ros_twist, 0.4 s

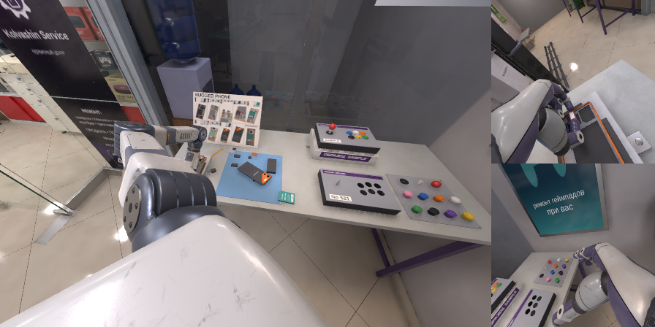R 529 -134 417, 58 58 -57, 73 -68 7, 96, tips 15 -12 123, 21 106 124, 4 106 125, -13 107 122, -28 104 102. L 133 669 34, -15 4 -99, 69 72 -7, 8, tips 18 -31 107, 18 -62 108, 7 -45 65, -10 -42 57, -22 -41 52. Base. Head 57 46. Camera 93 68 671, 37 58 -72, 84 -54 0

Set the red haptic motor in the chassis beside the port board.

right_twist: {linear: {x: 0.000, y: 0.000, z: 0.000}, angular: {x: 0.00, y: 0.00, z: 0.00}}
right_gripper: {position: 0.096}
right_thumb: {thumb_x: 0.000, thumb_y: 0.000, thumb_z: 0.000}
right_index: {index_x: 0.000, index_y: 0.000, index_z: 0.000}
right_middle: {middle_x: 0.000, middle_y: 0.000, middle_z: 0.000}
right_ring: {ring_x: 0.000, ring_y: 0.000, ring_z: 0.000}
right_little: {little_x: 0.000, little_y: 0.000, little_z: 0.000}
left_twist: {linear: {x: -0.002, y: 0.002, z: -0.021}, angular: {x: 0.08, y: 0.09, z: 0.06}}
left_gripper: {position: 0.000}
left_thumb: {thumb_x: 0.000, thumb_y: 0.000, thumb_z: 0.000}
left_index: {index_x: 0.000, index_y: 0.000, index_z: 0.000}
left_middle: {middle_x: 0.000, middle_y: 0.000, middle_z: 0.000}
left_ring: {ring_x: 0.000, ring_y: 0.000, ring_z: 0.000}
left_little: {little_x: 0.000, little_y: 0.000, little_z: 0.000}
cmd_vel: {linear: {x: 0.000, y: 0.000}, angular: {z: 0.000}}
head: {pan: 0.00, tilt: 0.00}
